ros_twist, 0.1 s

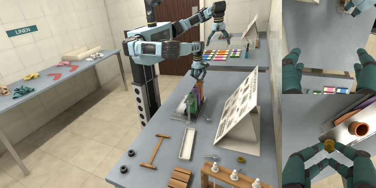R 332 93 150, 0 0 -100, -29 -96 0, 17, tips 19 -16 130, 19 17 130, -19 4 126, -19 -6 126. L 378 279 347, 0 0 -100, -93 -36 0, 112, tips 19 66 131, 19 -67 131, -19 -66 131, -19 66 131. Base. Camera 911 -934 686, -68 57 -46, 70 69 -17

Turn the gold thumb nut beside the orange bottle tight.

right_twist: {linear: {x: 0.025, y: 0.022, z: -0.001}, angular: {x: 0.00, y: 0.02, z: -1.96}}
right_gripper: {position: 0.002}
right_thumb: {thumb_x: 0.000, thumb_y: -0.017, thumb_z: 0.008}
right_index: {index_x: 0.000, index_y: 0.020, index_z: 0.020}
right_middle: {middle_x: 0.000, middle_y: 0.018, middle_z: 0.018}
right_ring: {ring_x: 0.000, ring_y: -0.018, ring_z: 0.019}
left_twist: {linear: {x: 0.000, y: 0.000, z: 0.000}, angular: {x: 0.00, y: 0.00, z: 0.00}}
left_gripper: {position: 0.111}
left_thumb: {thumb_x: 0.000, thumb_y: 0.000, thumb_z: 0.000}
left_index: {index_x: 0.000, index_y: 0.000, index_z: 0.000}
left_middle: {middle_x: 0.000, middle_y: 0.000, middle_z: 0.000}
left_ring: {ring_x: 0.000, ring_y: 0.000, ring_z: 0.000}
cmd_vel: {linear: {x: 0.000, y: 0.000}, angular: {z: 0.00}}
